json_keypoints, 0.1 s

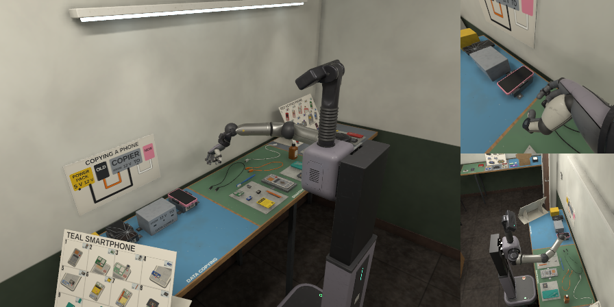R 580 131 189, -38 49 -78, 92 27 -28, 16, tips 14 20 90, 14 59 91, 5 37 62, -8 34 56. Base. Camera -450 1028 917, 64 -63 -44, -72 -69 -5
{"arm": {"points": [626.3, 72.0, 282.7, 563.8, 126.1, 193.9, 596.5, 135.8, 184.0], "thumb": [13.7, 19.6, 90.3], "index": [14.1, 59.1, 91.4], "middle": [5.3, 36.5, 62.4], "ring": [-8.2, 33.7, 55.9]}, "base": [0.0, 0.0, 0.000]}

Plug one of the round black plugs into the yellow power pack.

{"arm": {"points": [651.4, 20.7, 219.9, 604.4, 76.5, 122.9, 638.0, 87.6, 119.6], "thumb": [13.8, 19.6, 90.4], "index": [14.1, 59.2, 91.5], "middle": [5.2, 36.5, 61.8], "ring": [-8.2, 34.5, 55.3]}, "base": [-0.1, 0.0, 0.000]}
